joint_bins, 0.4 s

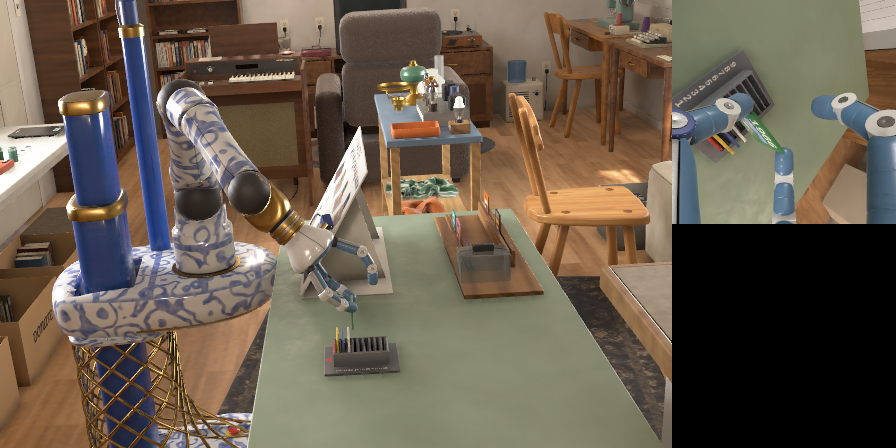R joints 92 35 24 84 34 44 -34, 353 -553 126, 67 -19 -72, 28 -83 48, 55, tips 0 -37 147, 29 17 146, -31 18 147. Torso joints 402. Base. Camera 212 -1922 721, 8 94 -32, 99 -10 -6

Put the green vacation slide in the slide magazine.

129 128 128 128 128 128 127 95 128 128 128 128 128 128 128 128 128 128 128 128 128
